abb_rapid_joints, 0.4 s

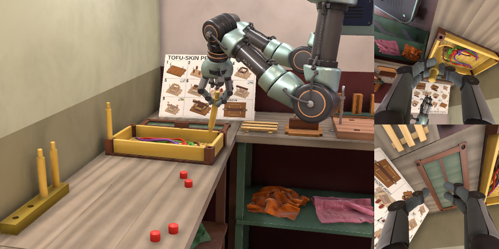R joints 26 -5 92 -5 -108 -90, 571 -206 989, 17 0 -98, 0 100 0, 28, tips 0 -23 146, 12 22 147, -12 22 147. L joints -3 6 131 28 -110 -134, 404 167 1008, 22 -36 -91, 86 52 0, 6, tips 0 11 144, 12 -8 145, -12 -15 146. Torso joints 825. Base. Camera -160 1343 1278, 47 -84 -26, -87 -49 0
T_ROB_R: MoveAbsJ [25.5,-5.4,92.5,-5.5,-107.8,-90.1], vmax, fine, tool0;
T_ROB_R: g_MoveTo 27.7;
T_ROB_R: Set_thumb [0.0,-22.9,145.7];
T_ROB_R: Set_index [11.5,21.8,146.6];
T_ROB_R: Set_middle [-11.5,22.0,146.7];
T_ROB_L: MoveAbsJ [-3.5,5.7,131.0,28.4,-110.5,-133.7], vmax, fine, tool0;
T_ROB_L: g_MoveTo 5.7;
T_ROB_L: Set_thumb [0.0,11.3,144.4];
T_ROB_L: Set_index [11.5,-7.9,145.4];
T_ROB_L: Set_middle [-11.5,-15.1,146.4];
Set_torso [825.3];
Set_base [0.0,0.0,0.0];

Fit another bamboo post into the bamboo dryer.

T_ROB_R: MoveAbsJ [25.6,-5.4,92.4,-5.5,-107.8,-90.1], vmax, fine, tool0;
T_ROB_R: Set_index [11.5,22.3,147.0];
T_ROB_R: Set_middle [-11.5,22.2,146.9];
T_ROB_L: MoveAbsJ [-4.9,4.0,129.0,25.6,-108.8,-136.4], vmax, fine, tool0;
T_ROB_L: g_MoveTo 0.0;
T_ROB_L: Set_thumb [0.0,-10.3,132.5];
T_ROB_L: Set_index [11.5,4.0,140.2];
T_ROB_L: Set_middle [-11.5,9.9,133.4];
Set_base [-0.1,0.0,0.0];
